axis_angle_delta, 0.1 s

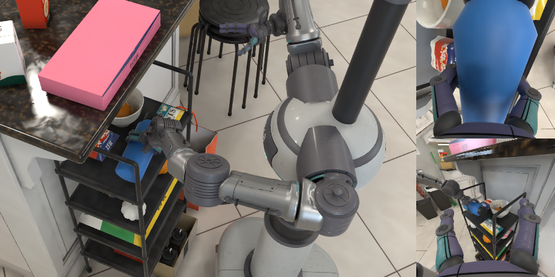R 188 -326 930, 90 44 -7, 44 -90 0, 83, tips 0 -50 96, 8 49 97, -8 49 97. L 409 -129 736, 38 -38 -84, -85 21 -49, 60, tips 0 40 96, 8 -31 97, -8 -31 96. Camera 297 669 1812, -4 -61 -79, -100 0 6

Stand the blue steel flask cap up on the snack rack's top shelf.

right position: 0.0 0.0 0.0
left position: -0.2 -0.4 1.3; rotation: -0.99 0.05 0.14 9.0; gripper: 4.6; thumb: 0.0 -4.4 -1.1; index: 0.0 3.6 -1.1; middle: 0.0 3.5 -1.0
